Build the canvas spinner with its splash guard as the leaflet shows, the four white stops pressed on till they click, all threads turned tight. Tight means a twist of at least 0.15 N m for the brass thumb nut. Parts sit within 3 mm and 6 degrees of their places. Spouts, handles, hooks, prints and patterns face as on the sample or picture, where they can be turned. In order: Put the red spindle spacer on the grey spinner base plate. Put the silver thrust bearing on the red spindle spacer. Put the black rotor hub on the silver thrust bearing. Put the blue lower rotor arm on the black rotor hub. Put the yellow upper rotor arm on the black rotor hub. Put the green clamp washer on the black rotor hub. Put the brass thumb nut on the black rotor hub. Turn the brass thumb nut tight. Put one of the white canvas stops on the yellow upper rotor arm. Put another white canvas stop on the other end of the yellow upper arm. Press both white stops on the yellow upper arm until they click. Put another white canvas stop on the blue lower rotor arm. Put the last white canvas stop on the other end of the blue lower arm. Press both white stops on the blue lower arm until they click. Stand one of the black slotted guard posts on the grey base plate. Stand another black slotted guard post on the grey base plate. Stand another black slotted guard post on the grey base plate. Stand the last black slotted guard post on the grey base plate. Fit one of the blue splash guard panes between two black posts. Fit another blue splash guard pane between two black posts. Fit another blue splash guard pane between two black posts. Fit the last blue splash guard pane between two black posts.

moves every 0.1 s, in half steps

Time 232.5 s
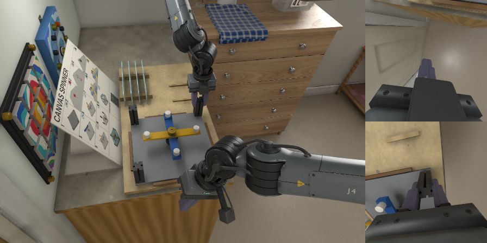C548 R521669426500600500598500518029e486559483 L505654318463593493591537518000e600569284

R500520500
R500520500
R500520500
R501524502
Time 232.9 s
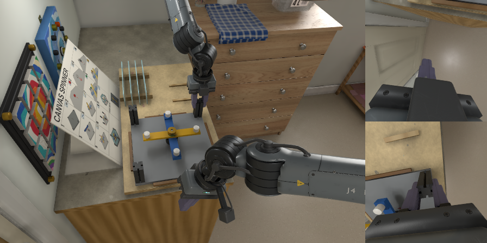C548 R521671426500600500598500518030e486559483 L505654318463593493591537518000e600569284

R501526502
hold
hold
R500518500
R500512500
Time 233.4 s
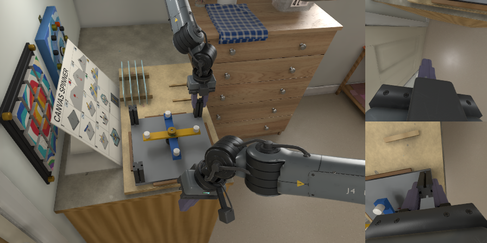C548 R521671426500600500598500519030e486559483 L505654318463593493591537518000e600569284

R500506500
R500500500500500500513
R500498500
hold
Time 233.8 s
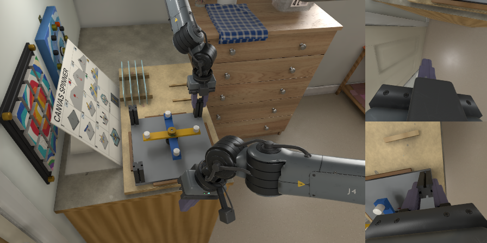C548 R521671426500600500598500519030e486559483 L505654318463593493591537518000e600569284

hold
hold
hold
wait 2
R500490500
